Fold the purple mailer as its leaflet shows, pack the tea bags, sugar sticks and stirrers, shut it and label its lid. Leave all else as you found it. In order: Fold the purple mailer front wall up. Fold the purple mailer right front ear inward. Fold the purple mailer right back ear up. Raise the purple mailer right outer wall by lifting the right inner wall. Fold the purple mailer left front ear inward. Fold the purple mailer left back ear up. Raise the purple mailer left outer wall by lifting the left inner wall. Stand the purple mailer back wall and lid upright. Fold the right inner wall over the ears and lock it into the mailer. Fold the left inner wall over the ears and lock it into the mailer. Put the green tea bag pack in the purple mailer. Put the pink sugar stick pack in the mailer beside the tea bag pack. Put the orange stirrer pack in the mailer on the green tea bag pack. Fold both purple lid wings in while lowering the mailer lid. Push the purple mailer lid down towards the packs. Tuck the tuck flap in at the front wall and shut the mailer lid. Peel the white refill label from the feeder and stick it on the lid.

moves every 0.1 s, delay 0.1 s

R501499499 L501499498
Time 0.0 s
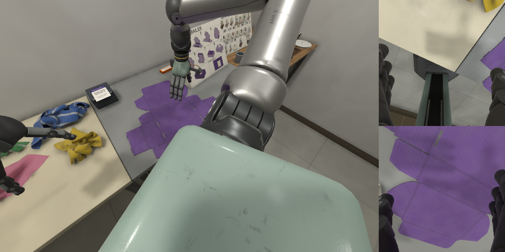C555 R490600382500600501456501410126t500425645i523574647m500574647r477574647e556509354 L401579279500600499544501590126t500576645i523426647m500426647r477426647e407492204 E436554

R501497499 L501498498
R501493498e498495501 L500494499e500495502
R500488498e499489501 L500488499e500489502
R500483499e498484502 L501483498e500484502
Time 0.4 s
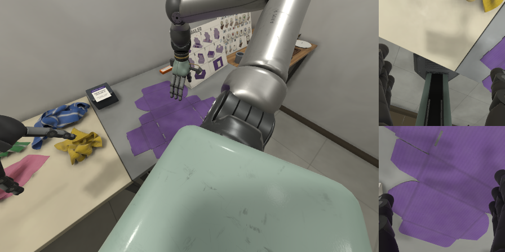C555 R490600381500600501456501410126t500425645i523574647m500574647r477574647e556510354 L401579279500600499544501590126t500576645i523426647m500426647r477426647e407493204 E436554

R501478499e498481501 L501479498e501481502
R501474499e499478499 L500474499e502478502
R501474498e499478500 L500474499e502478502
R501477498e499479501 L501478498e500479502
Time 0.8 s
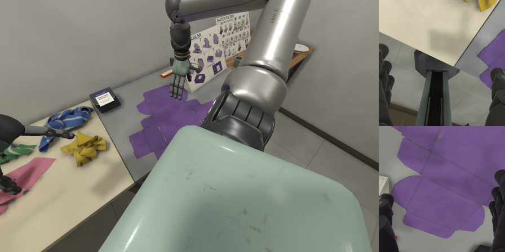C555 R490599382500600501456501410126t500425645i523574647m500574647r477574647e556510353 L401577279500600499544501590126t500576645i523426647m500426647r477426647e407493204 E436554

R500478498e498480501 L501479498e500480502
R500479499e498480501 L500479499e500480502
R501479499e498480501 L501479499e500480502
R501478498e499480501 L501479498e500480502
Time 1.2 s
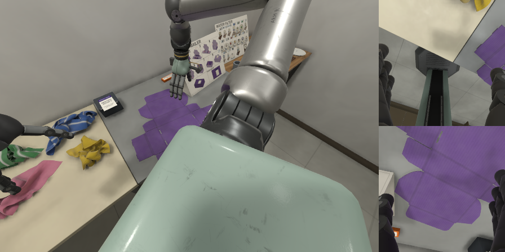C555 R490599382500600501456501410126t500425645i523574647m500574647r477574647e556510353 L401578279500600499544501590126t500576645i523426647m500426647r477426647e407493204 E436554

R501477498e499480501 L501478498e501480502
R500479498e498481501 L500479498e500481502
R500479499e498480501 L500479499e500481502
R501481499e498481502 L501481499e500481502
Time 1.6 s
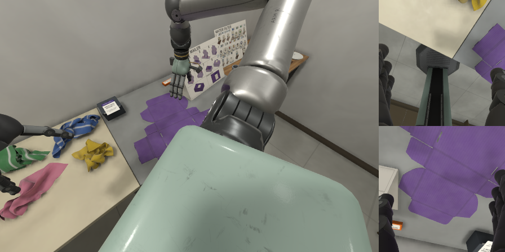C555 R490598381500600501456501410126t500425645i523574647m500574647r477574647e556510353 L401577279500600499544501590126t500576645i523426647m500426647r477426647e407492204 E436554

R501480499e499481501 L501480499e500480502
R501478498e499480501 L501478498e500480502
R501477498e498479501 L501478498e500480502
R501478498e498480501 L501480498e500480502
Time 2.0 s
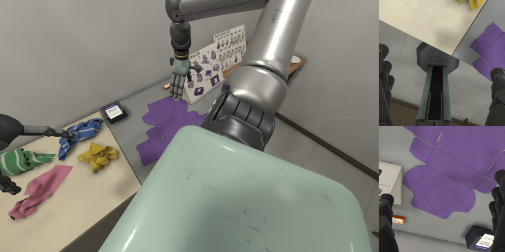C555 R490599381500600501456501410126t500425645i523574647m500574647r477574647e556510353 L401577279500600499544501590126t500576645i523426647m500426647r477426647e407492204 E436554

R500479499e498480501 L500479498e500480502
R500481499e498481502 L500480498e500481502
R501484498e498484503 L500485499e499483503
R501489498e499488503 L501490499e498488503
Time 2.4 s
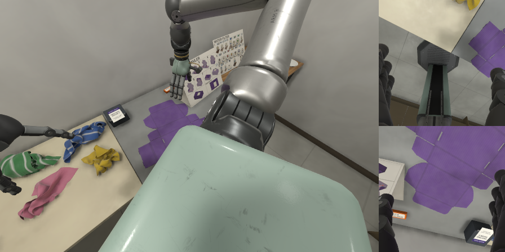C555 R490599382500600501456501410126t500425645i523574647m500574647r477574647e556510353 L401578279500600499544501590126t500576645i523426647m500426647r477426647e407493204 E436554

L501495498
hold
hold
hold
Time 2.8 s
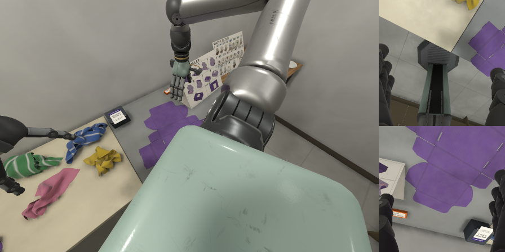C555 R490601382500600500456500410126t500425645i523574647m500574647r477574647e556510354 L401579279500600499545501590126t500576645i523426647m500426647r477426647e406492204 E436554

hold
hold
B498497494
B494492482
B490486468
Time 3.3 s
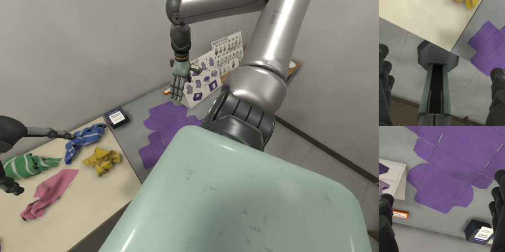C555 R490600382500600501456501410126t500425645i523574647m500574647r477574647e556510354 L402579279500600499544501590126t500576645i523426647m500426647r477426647e407492204 E436554

B486480455
B482475445
R504499501 B479471437
B477469431
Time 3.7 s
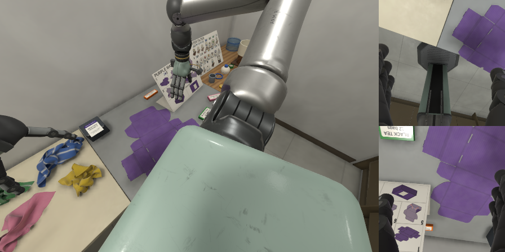C555 R491600382500600501456501410126t500425645i523574647m500574647r477574647e552510354 L402579279500600499545501590126t500576645i523426647m500426647r477426647e406492201 E436554

B477469429
B476468426
B477470430
B478471434
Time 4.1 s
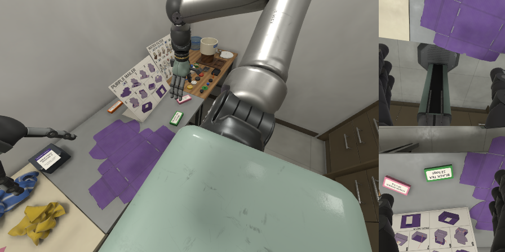C555 R490600381500600500456500410126t500425645i523574647m500574647r477574647e551509353 L402579279500600499545501590126t500576645i523426647m500426647r477426647e405492200 E436554

B481474442
B485479451
B489484463
B493490477
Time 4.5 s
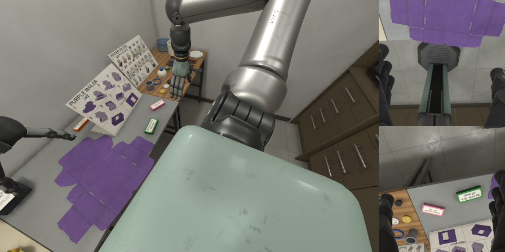C555 R489600381500600500456500410126t500425645i523574647m500574647r477574647e552509353 L401579278499600499545502590126t500576645i523426647m500426647r477426647e404492201 E436554

B497495490
hold
hold
hold
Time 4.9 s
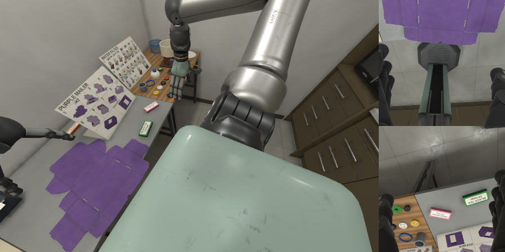C555 R489600381500600501456501410126t500425645i523574647m500574647r477574647e556509354 L401579278500600499544501590126t500576645i523426647m500426647r477426647e406492204 E436554

hold
hold
hold
hold
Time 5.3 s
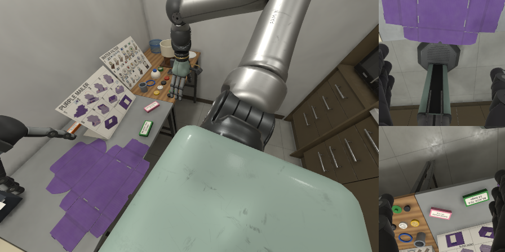C555 R490600382500600500456500410126t500425645i523574647m500574647r477574647e556509354 L402579279500600499544501590126t500576645i523426647m500426647r477426647e406492204 E436554

hold
E501500
E514500
E540501
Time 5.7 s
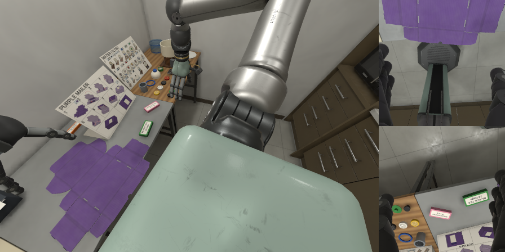C555 R490600382500600501456501410126t500425645i523574647m500574647r477574647e557509354 L402579279500600499545501589126t500576645i523426647m500426647r477426647e407492205 E437554

L502499499 E573502
E605502
E629503
E641503
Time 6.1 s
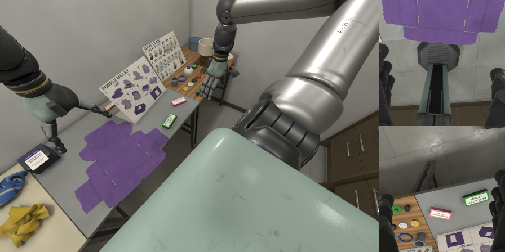C555 R539600376500600500429500429126t500425645i523574647m500574647r477574647e593509328 L423579308499600499571501570126t500576645i523426647m500426647r477426647e403492236 E456555

E641503
E628503
E604502
E571502
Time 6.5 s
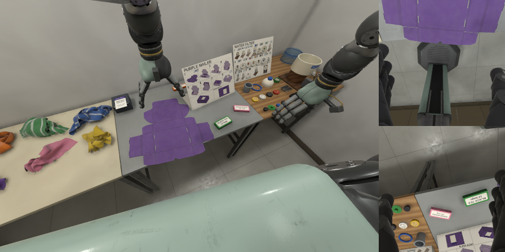C556 R614600328500600500402501481126t500425645i523574647m500574647r477574647e631509259 L479579337499600500598501518126t500576645i523426647m500426647r477426647e422492288 E490556

hold
hold
hold
hold
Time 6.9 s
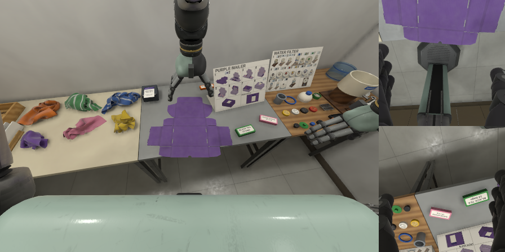C556 R630600306501600500400501499126t500425645i523574647m500574647r477574647e634509234 L498579339499600500600501500126t500576645i523426647m500426647r477426647e434492301 E500556

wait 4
R498502499501501500500
R497508501502501501500
R495514503503502503500
R493520505505503504500
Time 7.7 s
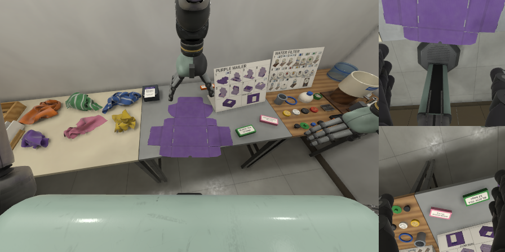C556 R630601306500600501400500500126t500425645i523574647m500574647r477574647e635510233 L499579339499600500600501500126t500576645i523426647m500426647r477426647e434492301 E500556

R490526507506504504500
R484531509507505505500
R478533512508506507500
R471536515508506508500e510532503
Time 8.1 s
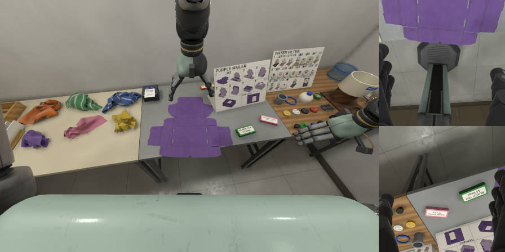C556 R625613310493599510400493506126t500425645i523574647m500574647r477574647e638519232 L499579339499600500600501500126t500576645i523426647m500426647r477426647e434492301 E500556

R464537517509507509500e510537504
R455537521510508511500e509538505
R448533522510508512500e506539510
R441529522509508513500e505539514
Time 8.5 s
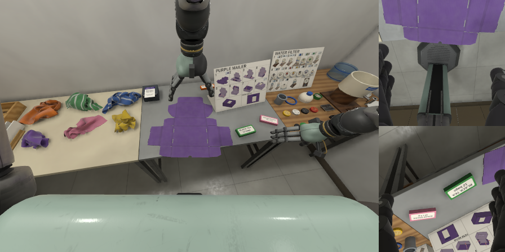C556 R610630318481595524404477515126t500425645i523574647m500574647r477574647e642533234 L499579339499600500600501500126t500576645i523426647m500426647r477426647e434492301 E500556

R435523522509509514500e503536518
R429519521508509515500
R429513517507509516500e498534525
R427508514506509516500e494531528
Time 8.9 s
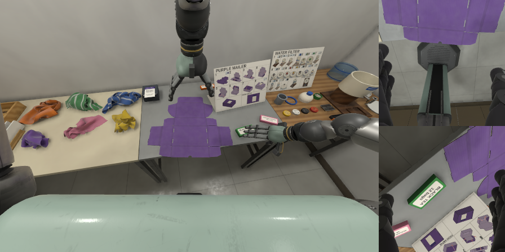C556 R582641329466585539414455523126t500425645i523574647m500574647r477574647e643550242 L499579339499600500600501500126t500576645i523426647m500426647r477426647e434492301 E500556

R428502512505509515500e492527532
R431500506502508515500e491524532
R438496502501508514500e490518531
R444494498501507513500e489515529
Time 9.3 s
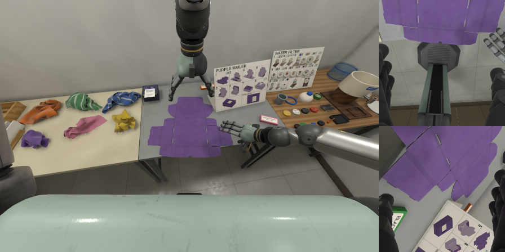C556 R551643334453573549430435530126t500425645i523574647m500574647r477574647e640562254 L499579339499600500600501500126t500576645i523426647m500426647r477426647e434492301 E500556

R451493495500507511500e488511529
R459494493498506509500e488509527
R466495493498505508500e489506524
R472496492498504507500e490502522
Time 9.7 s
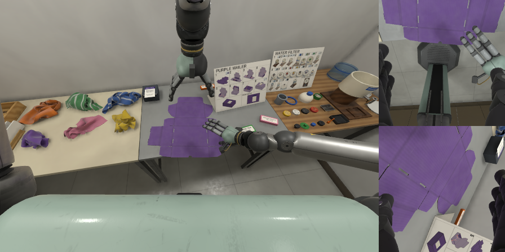C556 R529640333447565554446425538126t500425645i523574647m500574647r477574647e635567267 L499579339499600500600501500126t500576645i523426647m500426647r477426647e435492301 E500556

R478496493499504505500e492501518
R484496494499503503500e493500514
R490498494499502502500e495499510
R494498496
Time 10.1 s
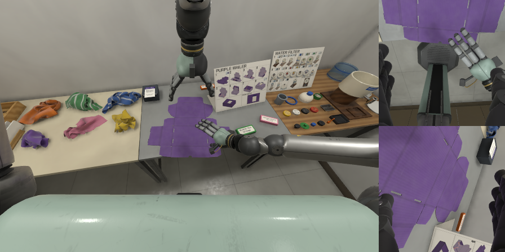C556 R520639330445562556455422543126t500425645i523574647m500574647r477574647e631568275 L499579339499600500600501500126t500576645i523426647m500426647r477426647e435492301 E500556

R497499498500500501500
hold
hold
hold
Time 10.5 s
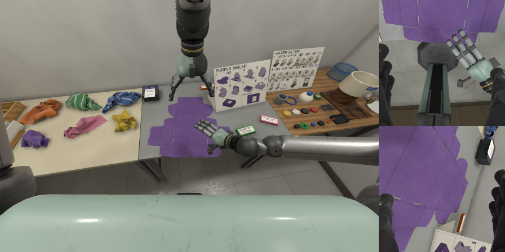C556 R518638330444561556457421543126t500425645i523574647m500574647r477574647e631568276 L499578339499600500600501500126t500576645i523426647m500426647r477426647e435492301 E500556

hold
hold
R499499498
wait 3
R496501493t500503500i500497500m500497500r500497500 L492517505500490500500t500497500i500503500m500503500r500503500
R494502487t500506500i500494500m500494500r500494500 L485536511500480500500t500493500i500507500m500507500r500507500
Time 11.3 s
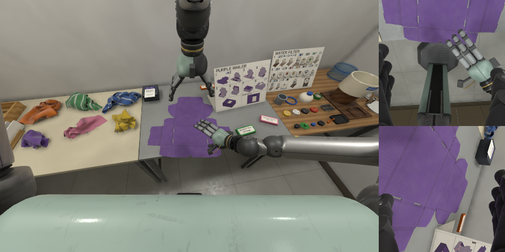C556 R518638330444561556457421543126t500425645i523574647m500574647r477574647e631568276 L499578339499600500600501500126t500576645i523426647m500426647r477426647e435492301 E500556

R493503485t500509500i500491500m500491500r500491500 L482543514500476500500t500490500i500510500m500510500r500510500
R493502486t500510500i500490500m500490500r500490500 L482542515500476500500t500489500i500510500m500510500r500510500
R494502485t500510500i500489500m500489500r500489500 L483542514500477500500t500490500i500510500m500510500r500510500
R495502485t500508500i500489500m500489500r500489500 L484542513500477500500t500492500i500510500m500510500r500510500
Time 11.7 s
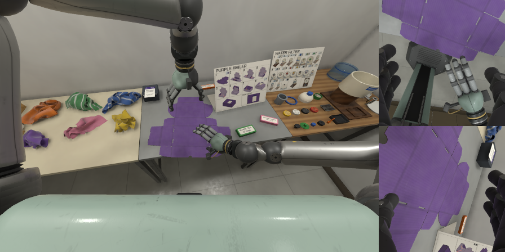C556 R516640324444562556456421544113t500433645i523564647m500564647r477564647e630571275 L493596345499600499595502532112t500566645i523436647m500436647r477436647e430503309 E500556

R495503485t500506499i500489499m500489499r500489499 L484542513501476500500t500494500i500511500m500511500r500511500
R494503486t500506499i500489499m500489499r500489499 L484541513501476499500t500494500i500511500m500511500r500511500
R493504485t500506500i500489500m500489500r500489500 L482542514500476499500t500494500i500511500m500511500r500511500
R493504485t500508499i500494500m500494500r500494500 L482542514500477500500t500493500i500510500m500510500r500510500e495528509
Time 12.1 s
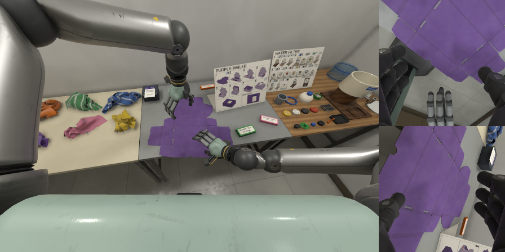C556 R514641318444561556457421543092t500442645i523551646m500551646r477551646e630575274 L486615351499600499577501564091t500558646i523449647m500449647r477449647e426516315 E500556

R493504486t500509499i500494500m500494500r500494500 L483541514500477500500t500492499i500504500m500504500r500504500
R493505487t500510500i500496500m500496500r500496500 L484542513500476500500t500491499i500504500m500504500r500504500
R493506487t500510500e493510504 L485543513501476500500t500490500
R492507488t500506500i500495500m500495500r500495500e492511505 L486543513501476500500t500498500i500503500m500503500r500503500
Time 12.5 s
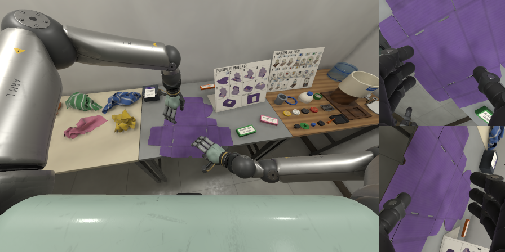C556 R511643313444561556457421544075t500450645i523543646m500543646r477543646e628580273 L479634357500600498550502587076t500550645i523457647m500457647r477457647e424529319 E500556

R491508491t500498500i500499500m500499500r500499500e492513504 L490543512500477500500t500488499i500509499m500509499r500509499
R491510492t500499500e491514503 L494544510500477500500t500500499i500501500m500501500r500501500
R492512495t500501500i500501500m500501500r500501500e491513503 L500544508501480500500t500497500i500499500m500499500r500499500
R493516498t500514499i500494500m500494500r500494500 L503544504501485500500
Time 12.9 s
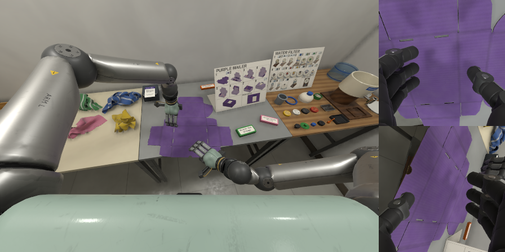C556 R508647309444561556457421544069t500453645i523540646m500540646r477540646e625585274 L475653363500600498516502599062t500542645i523463646m500463646r477463646e426544321 E500556

R494524502t500501500i500501500m500501500r500501500 L504540501500491500500
R495530506t500502500i500500501m500500501r500500501 L502532500500496500500
R497528507t500497500i500503500m500503500r500503500 L501521499501499500500
R499521505 L500511499
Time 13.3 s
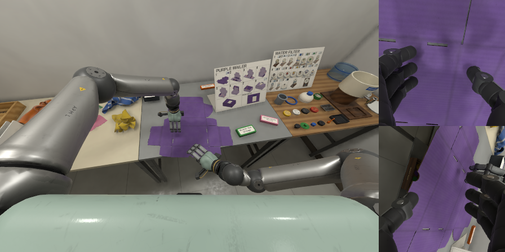C556 R506657310444561556457421543063t500459645i523540647m500540647r477540647e620591276 L476671364500600498500502600065t500543645i523460647m500460647r477460647e431557321 E500556

R500510502 L499503499
R499502499
hold
hold
